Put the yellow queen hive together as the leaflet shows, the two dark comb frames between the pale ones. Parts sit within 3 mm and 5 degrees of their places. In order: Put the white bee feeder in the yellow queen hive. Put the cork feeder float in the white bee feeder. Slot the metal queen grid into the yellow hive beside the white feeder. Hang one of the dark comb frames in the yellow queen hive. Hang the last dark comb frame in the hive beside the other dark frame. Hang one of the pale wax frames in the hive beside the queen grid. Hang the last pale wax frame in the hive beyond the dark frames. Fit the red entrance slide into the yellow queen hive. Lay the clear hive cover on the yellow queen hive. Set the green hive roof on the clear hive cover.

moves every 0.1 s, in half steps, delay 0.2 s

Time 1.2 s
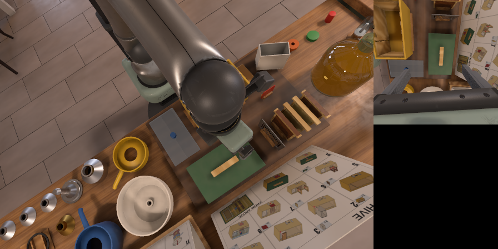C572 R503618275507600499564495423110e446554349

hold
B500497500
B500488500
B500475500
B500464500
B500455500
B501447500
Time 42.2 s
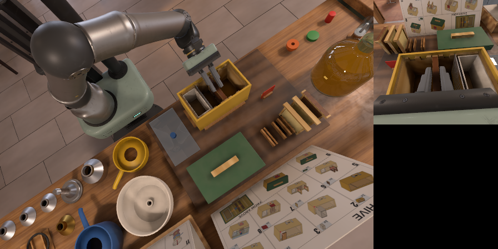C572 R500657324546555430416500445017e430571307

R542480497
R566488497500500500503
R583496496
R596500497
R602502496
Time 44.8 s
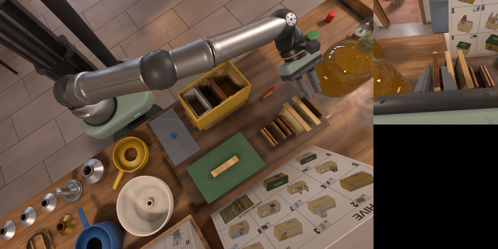C572 R573662312546554429416500446024e465615317

R510516485
R506512490
R502504494
hold
hold
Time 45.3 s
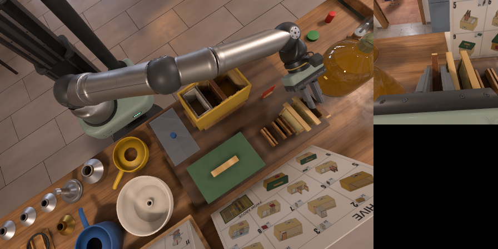C572 R576667307546554429416500446021e466618316

R500500500500500500479
hold
hold
hold
hold
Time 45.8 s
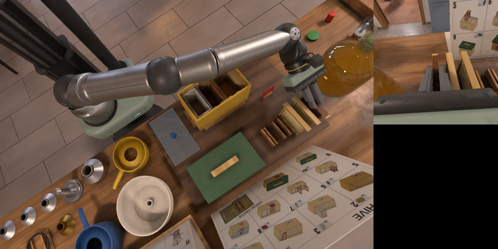C572 R576667307546554429416500446013e466618316

hold
R502482501
R500462500
R499442502
R497430500
R488416505
R474408509
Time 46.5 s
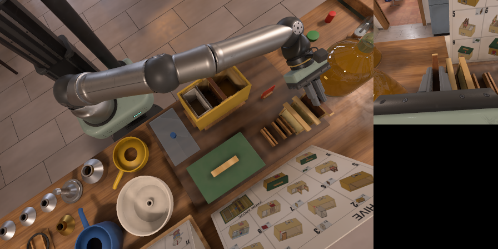C572 R576658307546554429416500446013e464614317

R451418513
R430436519
R417454525
R408472528
R404484527
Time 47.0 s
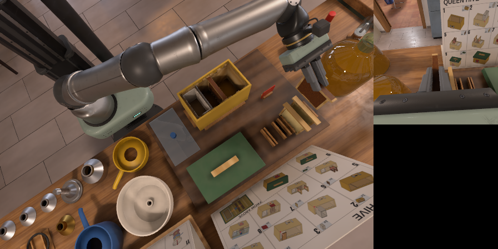C572 R563636311546554430416501446013e453594312

R403490529e445442481
R401494530e447448485
R400496529
R400496529
R403494529
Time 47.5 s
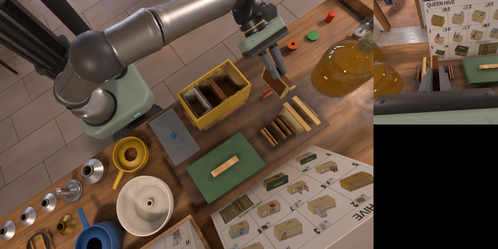C572 R536632319546554430416501445013e437577307

R411496525
R419502525
R437512520
R454518516
R474522509
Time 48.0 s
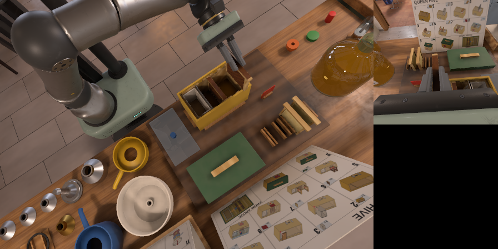C572 R511632326546554429416501446013e423566310

R489518504
R497512500
hold
hold
hold
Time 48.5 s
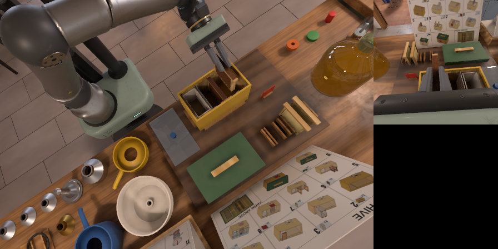C572 R506636328546554429416500446013e422565310

R502516501499498502500
R503534500e522516490
R503548500
R500558500
R499560502
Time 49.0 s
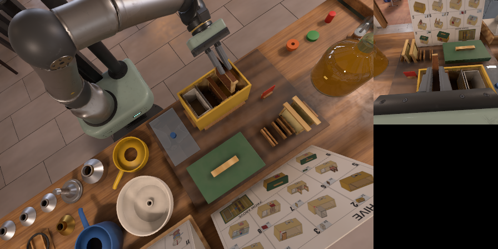C572 R506642328546554429416500445013e427568309

R500554500
R500544500
R500532500
R500526500
R500524500
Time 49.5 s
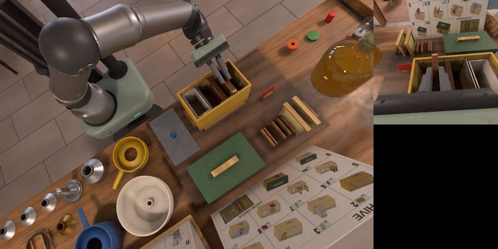C572 R506656328546554429416500445013e434574309

R500522500
R500516500
R499510502
hold
R500500500
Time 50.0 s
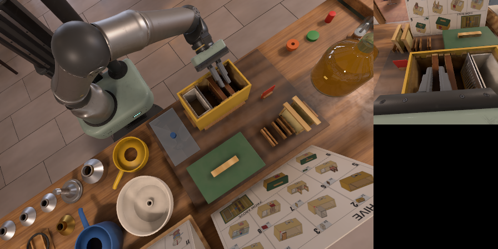C572 R506661328546554429416500446013e437576309

hold
R500500500500500500510
R500500500500500500504
R500496500
R500482500e492494493
R503466500
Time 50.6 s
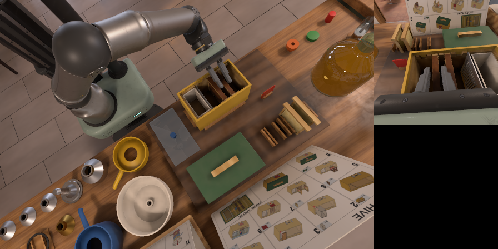C572 R506661328546554429416500445017e437576309

R508464497
R519468493
R544480483
R571490474500500500504
R589498469
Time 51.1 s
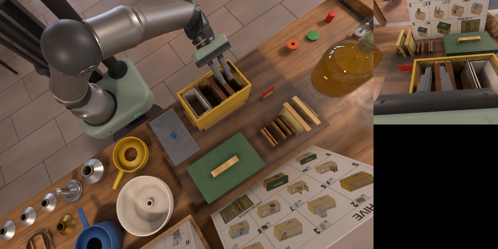C572 R510653327546554429416500445017e435574308

R597500466500500500503
R601502464501500498500
R600504463
R593506464e543552493
R583510464
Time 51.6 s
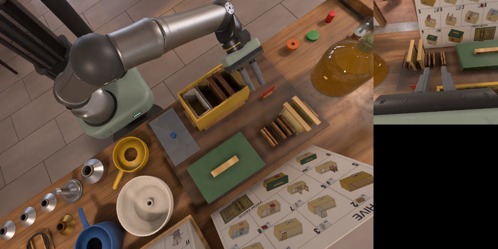C572 R535653317545555429416500446023e446586306

R563516465
R546518472500498500503
R530516478
R516514485
R507508492
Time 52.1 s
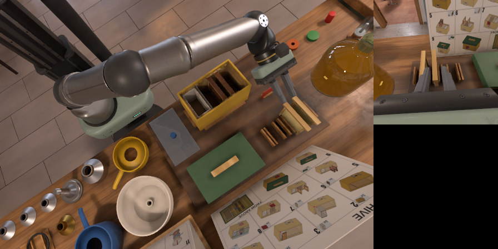C572 R554656308545555430416500446026e454596305

hold
hold
R505508491500502500497
R512518481
R515528474
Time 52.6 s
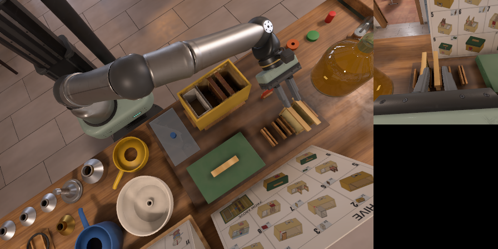C572 R555658306545555430416500446026e454598305

R517530472
R517528475500500497500
R513522479
R509514484
R506510490
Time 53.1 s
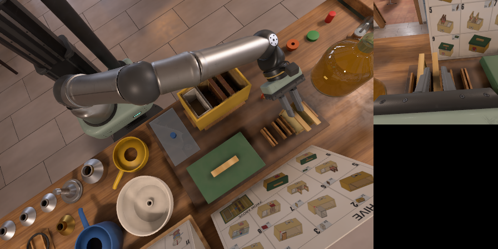C572 R559665299545555429415500447023e457603303

R504506495
hold
hold
R500498500500500500477
hold
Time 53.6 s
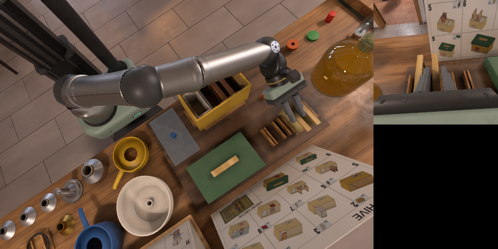C572 R561667298545555429416501446023e457604302

hold
hold
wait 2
R500484500
R500464500
R498444499
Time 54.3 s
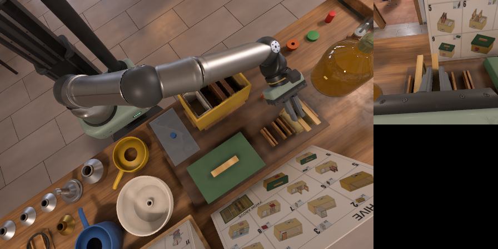C572 R561667298545555429416500446013e457603302

R497432500
R489416504
R476412509
R454420516
R433434521
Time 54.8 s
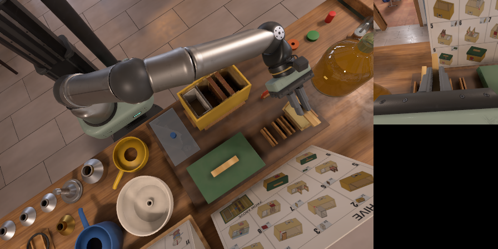C572 R559648298545555429416501446013e451593303

R418452526
R410470530e440442492
R408482531
R406490531500500503500
R403494532
